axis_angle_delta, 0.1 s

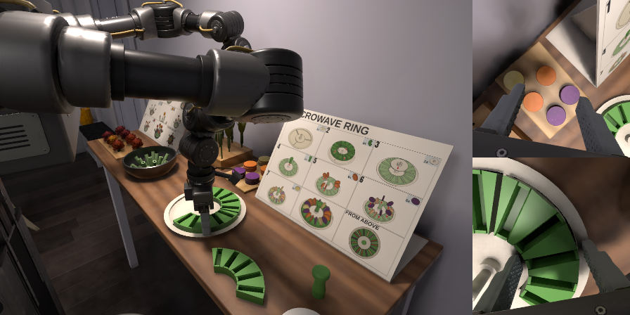R 374 -104 28, 0 0 -100, -30 -95 0, 69. L 638 81 221, 24 -24 -94, -71 -71 0, 59. Base. Camera 206 -695 497, 37 83 -43, 91 -42 -4

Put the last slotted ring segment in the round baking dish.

right position: 0.0 -0.3 2.3; rotation: 0.00 0.01 -1.00 1.5
left position: 0.0 0.0 0.0
base: 0.0 0.0 0.0
